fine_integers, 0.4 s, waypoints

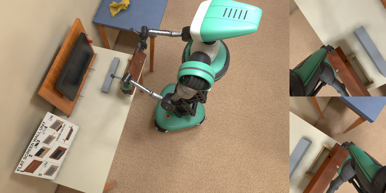R 478 -128 887, 11 71 -69, 6 -70 -71, 96, tips 15 -36 107, 21 130 107, 4 131 108, -13 131 105, -31 125 83. L 473 149 889, 15 -71 -69, -1 -69 72, 96, tips 15 36 106, 21 -130 107, 4 -131 107, -13 -131 104, -31 -125 83. Base. Camera 106 736 2302, 13 -34 -93, -95 -31 -2
47782,-12769,88730,-23417,-128,-1572,9600,1529,-3643,10671,2140,12970,10726,428,13054,10791,-1288,13106,10474,-3094,12509,8313,47335,14941,88942,23329,686,1834,9600,1530,3609,10584,2127,-12995,10699,432,-13063,10742,-1267,-13071,10397,-3095,-12493,8332,0,0,0

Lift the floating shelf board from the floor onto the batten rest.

47523,-11383,88962,-23074,-122,-1564,9600,1567,-3663,10679,2050,12189,11213,435,10262,11685,-1293,13107,10477,-3152,12426,8411,47295,13672,89196,22881,721,1841,9600,1454,3639,10611,2096,-12549,11005,383,-10177,11590,-1261,-13074,10391,-3085,-12449,8380,4812,173,-2
